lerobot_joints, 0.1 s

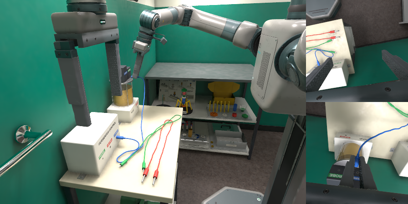R joints 109 26 -99 103 -91 80 -106, 655 -77 238, 31 2 -95, -5 100 0, 12. L joints -25 130 28 99 125 -82 25, 539 444 335, 0 0 -100, 0 100 0, 128. Torso joints 714. Camera 350 751 490, 23 -88 -41, -97 -24 -3
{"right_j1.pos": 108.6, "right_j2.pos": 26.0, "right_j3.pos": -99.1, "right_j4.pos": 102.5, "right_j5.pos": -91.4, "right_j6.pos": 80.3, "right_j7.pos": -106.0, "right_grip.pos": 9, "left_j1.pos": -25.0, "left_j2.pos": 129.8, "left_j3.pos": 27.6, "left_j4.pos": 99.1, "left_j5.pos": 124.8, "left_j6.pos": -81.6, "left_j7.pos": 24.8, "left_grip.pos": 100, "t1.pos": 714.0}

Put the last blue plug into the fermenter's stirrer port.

{"right_j1.pos": 108.6, "right_j2.pos": 26.1, "right_j3.pos": -99.1, "right_j4.pos": 102.6, "right_j5.pos": -91.5, "right_j6.pos": 80.2, "right_j7.pos": -106.2, "right_grip.pos": 0, "left_j1.pos": -25.0, "left_j2.pos": 129.8, "left_j3.pos": 27.6, "left_j4.pos": 99.1, "left_j5.pos": 124.8, "left_j6.pos": -81.6, "left_j7.pos": 24.8, "left_grip.pos": 100, "t1.pos": 714.0}
